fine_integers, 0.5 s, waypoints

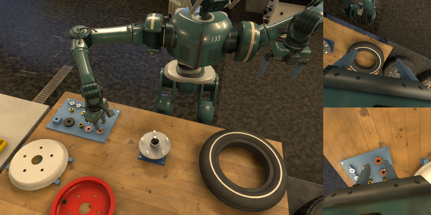R 414 -409 78, 0 1 -100, 96 -26 0, 40. L 309 280 362, 0 0 -100, 0 100 0, 110. Base. Camera 981 -126 894, -65 -2 -76, -8 100 5
41372,-40877,7824,-24894,-18994,-88,3983,30855,27957,36228,0,31414,-14,11000,0,0,0

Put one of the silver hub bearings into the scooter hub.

41072,-41995,6385,-25388,-18397,9,3983,30861,27968,36221,7,31416,-6,11000,5,1,0
